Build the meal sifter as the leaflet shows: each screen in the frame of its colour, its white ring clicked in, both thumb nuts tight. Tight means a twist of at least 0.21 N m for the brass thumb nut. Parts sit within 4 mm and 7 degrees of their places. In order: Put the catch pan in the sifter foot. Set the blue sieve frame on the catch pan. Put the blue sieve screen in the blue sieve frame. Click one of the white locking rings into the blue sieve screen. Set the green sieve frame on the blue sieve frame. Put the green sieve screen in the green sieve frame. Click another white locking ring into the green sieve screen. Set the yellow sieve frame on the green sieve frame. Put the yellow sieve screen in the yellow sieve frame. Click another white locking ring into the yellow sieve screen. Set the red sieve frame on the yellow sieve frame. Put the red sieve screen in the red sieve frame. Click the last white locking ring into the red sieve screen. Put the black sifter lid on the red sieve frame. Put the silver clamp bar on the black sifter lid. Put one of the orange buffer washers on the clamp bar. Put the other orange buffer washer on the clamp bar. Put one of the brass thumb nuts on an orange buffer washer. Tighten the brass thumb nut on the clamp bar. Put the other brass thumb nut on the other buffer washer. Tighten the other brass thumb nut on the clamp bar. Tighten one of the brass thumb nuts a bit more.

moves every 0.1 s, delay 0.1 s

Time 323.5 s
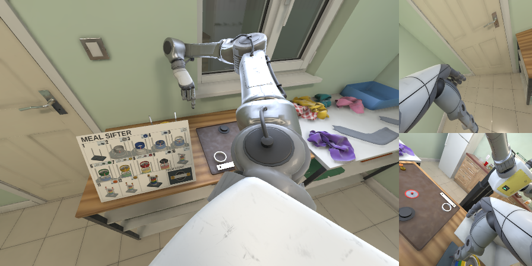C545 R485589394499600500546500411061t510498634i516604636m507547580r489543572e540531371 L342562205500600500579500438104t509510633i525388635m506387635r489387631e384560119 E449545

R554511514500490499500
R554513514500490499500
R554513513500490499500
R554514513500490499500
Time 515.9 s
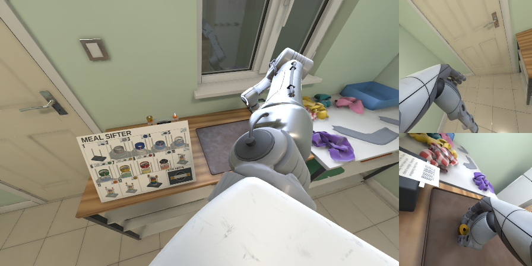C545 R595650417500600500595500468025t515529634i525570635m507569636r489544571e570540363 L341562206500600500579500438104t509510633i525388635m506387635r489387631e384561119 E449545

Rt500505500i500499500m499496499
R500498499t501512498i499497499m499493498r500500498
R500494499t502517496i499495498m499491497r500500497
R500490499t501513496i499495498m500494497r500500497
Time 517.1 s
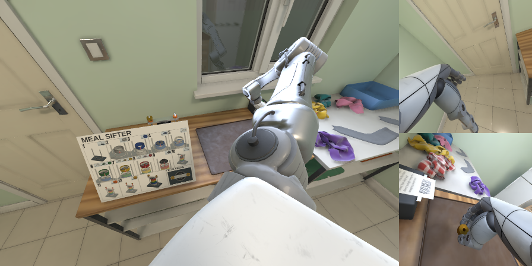C545 R595639417500600500595500468021t515530634i526567635m507567636r489545563e574533359 L341562206500600500579500438104t509510633i525388635m506387635r489387631e384561119 E449545

Rt501518495r500501498
Rt501518495r500501499
R498498499t501518495
R488493497500496500500t501518495
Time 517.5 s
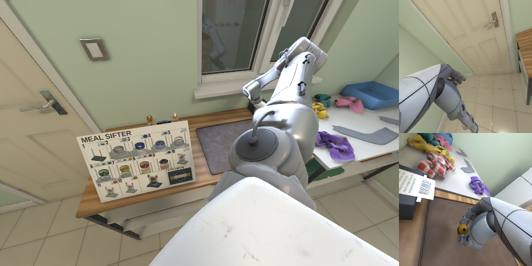C545 R595639417500600500595500468021t515530634i526567635m507567636r489546560e574533359 L341562206500600500579500438104t509510633i525388635m506387635r489387631e384561119 E449545

R476487494500492500500t501518495
R464480491501489500500t501518495
R456476489500487500500t501518495
R453475488500486500500t501518495
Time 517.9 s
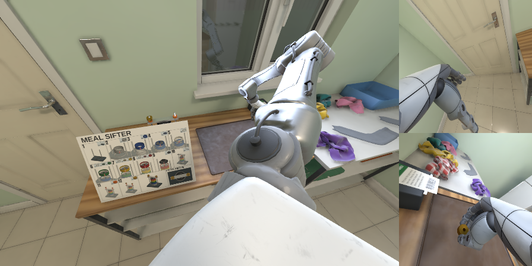C545 R586634415500600500598500478021t515530634i526567635m507567636r489546560e577528356 L341562206500600500579500438104t509510633i525388635m506387635r489387631e383561119 E449545

R452476488499485500500t501518495
R452476489499485500500t501518495
R452476489499485500500t501518495
R452476489500485501500t501518495
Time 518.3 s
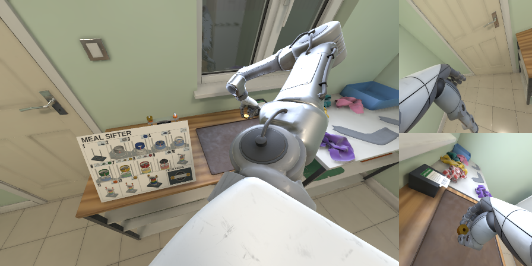C545 R566624411500600500600500500021t515530634i526567635m507567636r489546560e580523353 L341562206500600500579500438104t509510633i525388635m506387635r489387631e384561119 E449545

R452476488500486501500t501518495
R453476488499486500500t501518495
R453475489499485500500t501518495
R453476489499485500500t501518495
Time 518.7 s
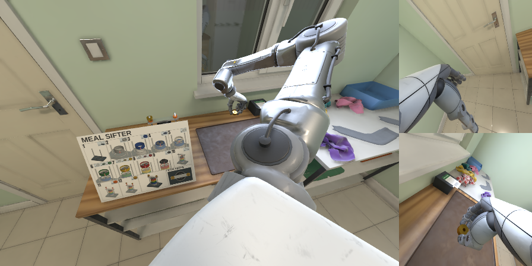C545 R545614406500600500598500521021t515530634i526567635m507566636r489546560e579522354 L341562206500600500579500438104t509510633i525388635m506387635r489387631e384561119 E449545

R452476489500485500500t501518495
R452476489500485500500t501518495
R453476489500485500500t501518495e480495510
R453476489499486500500t501518495
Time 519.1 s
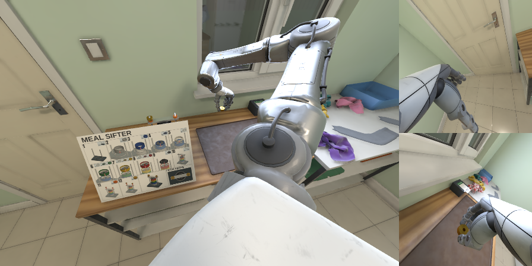C545 R525604402500600500590499543021t515530634i526567635m507566636r489546560e574521357 L341562206500600500579500438104t509510633i525388635m506387635r489387631e384561119 E449545

R452475489499486501500t501518495
R453476488500485501500t501518495
R453477488500485500500t501518495
R451482488500485500500t501518495
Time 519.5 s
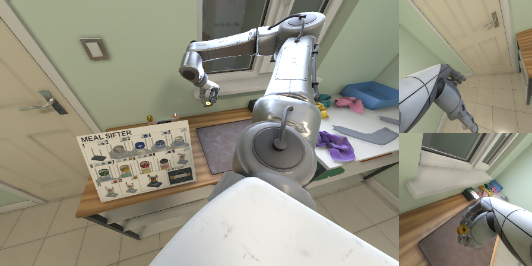C545 R505593397500600500579500561021t515530634i526567635m507566635r489546560e564518361 L341562206500600500579500438104t509510633i525388635m506387635r489387631e384560119 E449545

R450488489500485500500t501518495
R449497489500484501500t501518495
R450504488500485501500t501518495
R456511489500487501500t501518495
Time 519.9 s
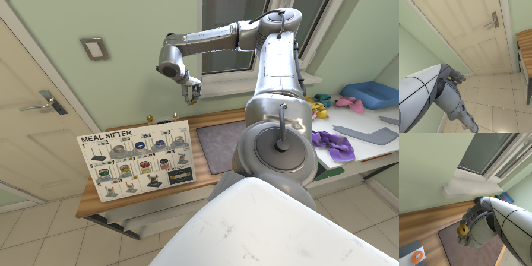C545 R483588392501600500564499577021t515530634i526567635m507566635r489546560e550517366 L341562206500600500579500438104t509510633i525388635m506387635r489387631e384560119 E449545

R464514491500490501500t501518495
R474513494500492501500t501518495
R482509496500495501500t501518495
R490505497500497501500t501518495
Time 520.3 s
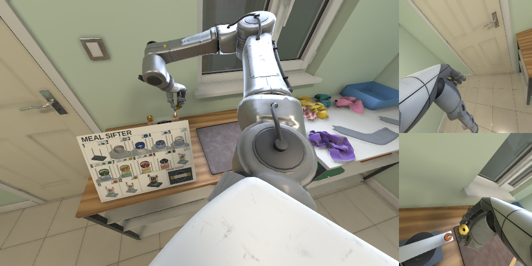C545 R467594389501600500550500586021t515530634i526567635m507566635r489546560e537519369 L342562206500600500579500438104t509510633i525388635m506387635r489387631e384561119 E449545

R496502498t501518495
R500500499500499500500t501518495
Rt501518495
Rt501518495
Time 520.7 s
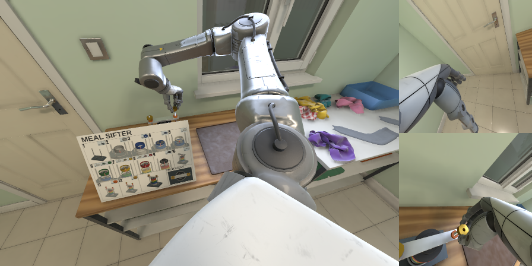C545 R464595388500600500548500588021t515530634i526567635m507566635r489546560e534520370 L342562205500600500579500438104t509510633i525388635m506387635r489387631e384561119 E449545

Rt501518495
Rt501518495
Rt501518495
Rt501518495
R502500500t501518495
Rt501518495
Rt501518495
Rt501518495
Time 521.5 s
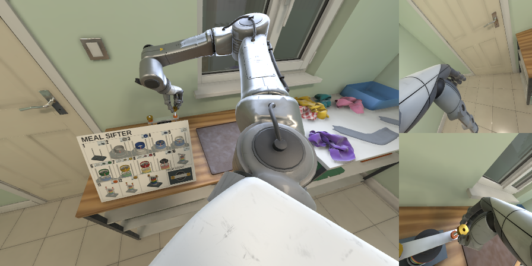C545 R464595388500600500548500588021t515530634i526567635m507566635r489546560e535520370 L342562206500600500579500438104t509510633i525388635m506387635r489387631e384561119 E449545

Rt501518495
Rt501518495
Rt501518495
Rt501518495
Rt501518495
Rt501518495
R501500500t501518495
R500504501t501518495
R499506501t501518495e494500501
R499505500t501518495
R500502500t501518495
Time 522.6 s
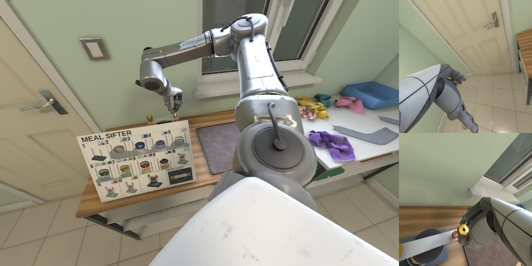C545 R464598388500600500548500588021t515530634i526567635m507566635r489546560e534520370 L342562205500600500579500438104t509510633i525388635m506387635r489387631e384561119 E449545

R502503500t501518495
R502503500t501518495
R501503499t501518495
R501502499t501519495
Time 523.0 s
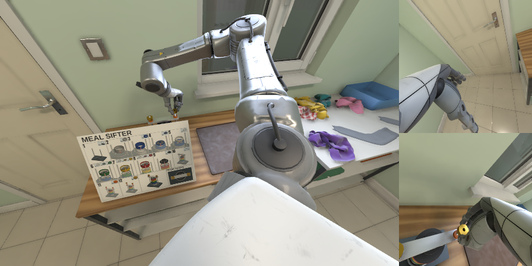C545 R464599389500600500548500588021t515530634i526567635m507566635r489546560e533520370 L342562206500600500579500438104t509510633i525388635m506387635r489387631e384561119 E449545

Rt501519495
Rt501518495
Rt500518495
Rt500518495
R501501500t500518495m499492497
R501504500t500518495
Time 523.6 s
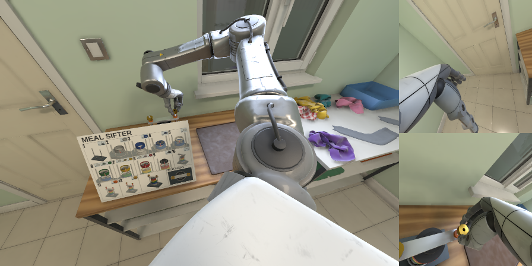C545 R464600388500600500548500588021t515530634i526567635m507566635r489546560e533521370 L342562206500600500579500438104t509510633i525388635m506387635r489387631e384561119 E449545

R501506500t500518495
R501506500t500518495m500492497
R501504500t500518495
R501502499t500518495
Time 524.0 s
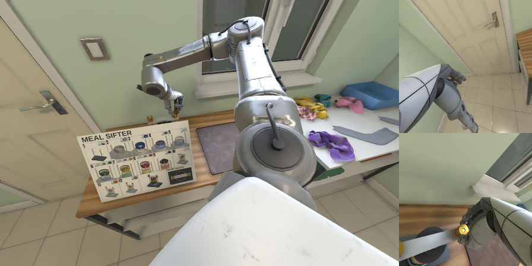C545 R464603389500600500548500588021t515530634i526567635m507566636r489546560e532522370 L342562206500600500579500438104t509510633i525388635m506387635r489387631e384561119 E449545

R501501500t500519495
R501500500t500519495
Rt500518495
Rt500519495
Rt500519495
Rt500519495
Rt500519495
R502500500500510500500t500517495i498492498m500493497
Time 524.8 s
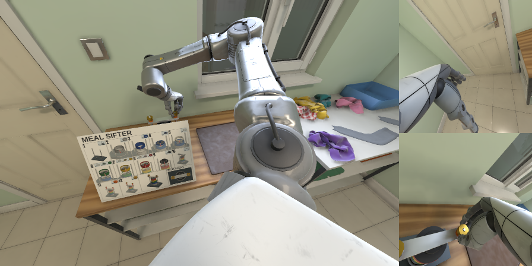C545 R464603389500600500548500588021t515530634i526567635m507566636r489546560e532522371 L342562206500600500579500438104t509510633i525388635m506387635r489387631e384561119 E449545

R502500500500531500500t500517495
R502500499500548500500t500516496i498493498
R502501499500554500500t500516496m500494498e465507501
R502501499500555500500t500516496e466498498
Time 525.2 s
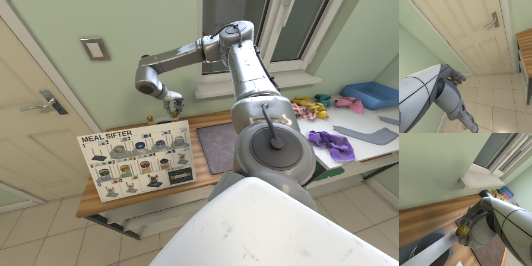C545 R464603389500600500578500563021t515529634i525567635m507566635r489546560e525525372 L342562206500600500579500438104t509510633i525388635m506387635r489387631e384561119 E449545

R502500499500555500500t500516496e470495497
R502500499500555500500t500516496i499494498
R502500499500555500500t500516496e491513502
R502500499499555500500t500516496
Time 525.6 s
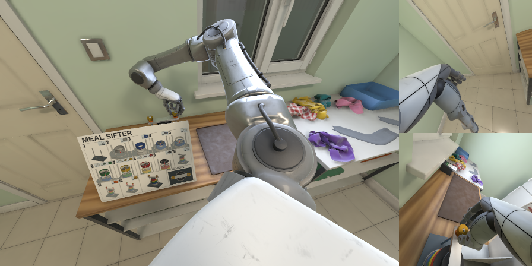C545 R464603388500600501599500487021t515529634i525567635m508566636r489546560e515525371 L342563205500600500579500438104t509510633i525388635m506387635r489387631e385561119 E449545

R502500499499556501500t500516496
R502501499500555501500t500516496
R502500499500555501500t500516496m499495498
R502500499500555501500t500516496e531506502
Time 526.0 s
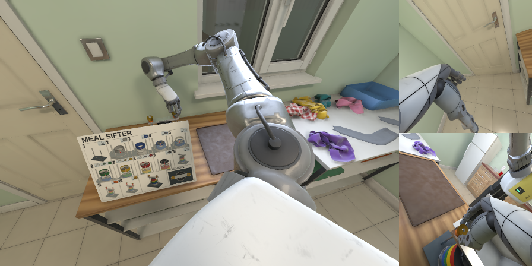C545 R464603387500600501559500419021t515529634i525567635m508566636r489546560e518531372 L342562205500600500579500438104t509510633i525388635m506387635r489387631e385561119 E449545

R502500499499556501500t500516496
R502500499499556501500t500516495
R502500499500556501500t500516495
R502500499500555501500t500516495
